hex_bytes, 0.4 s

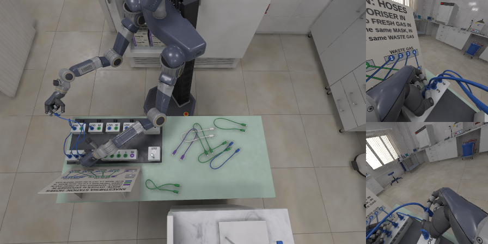R -670 1032 421, 24 54 -81, -96 0 -28, 3, tips 18 33 107, 20 57 108, 7 45 62, -10 44 56, -22 42 51. L -547 1140 216, -66 66 35, 48 1 88, 3, tips 19 -33 107, 20 -57 108, 7 -45 63, -10 -43 56, -22 -42 50. Base. Camera 1963, 4 93 36, 100 -4 0

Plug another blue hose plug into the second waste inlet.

800800800800800800FFF8008008008008008008008008008008008008008008007CC8098228016EB805FFF7F780D80C800800800800800800800800800800800800800800800
